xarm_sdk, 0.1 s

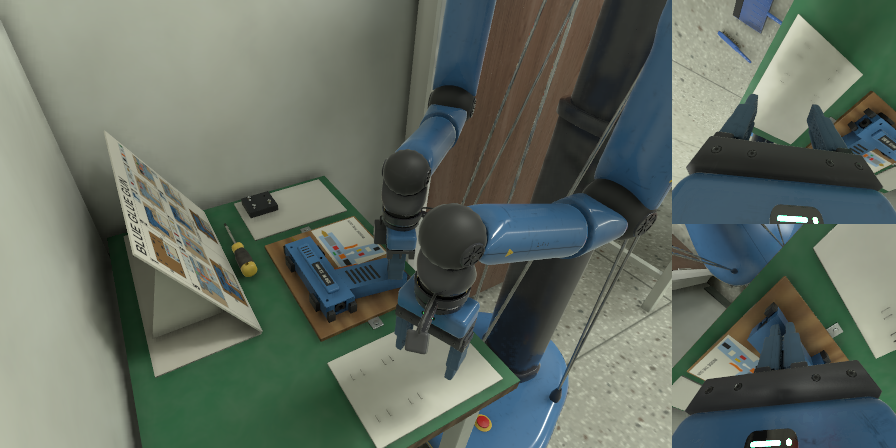R 337 23 838, 1 0 -100, 40 91 0, 8. L 403 240 892, 0 0 -100, 50 -87 0, 70. Base. Camera 660 542 1432, -28 -73 -62, -93 37 -1
right.set_servo_cartesian([336.6, 23.1, 837.7, 179.9, 0.3, 156.2])
right.set_gripper_position(71)
left.set_servo_cartesian([402.6, 240.2, 892.2, 179.8, 0.1, 29.9])
left.set_gripper_position(636)
base.move(0.0, 0.0, 0.0)

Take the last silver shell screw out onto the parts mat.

right.set_servo_cartesian([334.6, 22.9, 840.4, 180.0, 0.2, 156.2])
right.set_gripper_position(0)
left.set_servo_cartesian([402.0, 240.3, 892.5, 179.8, 0.0, 29.9])
base.move(-0.1, 0.0, 0.0)
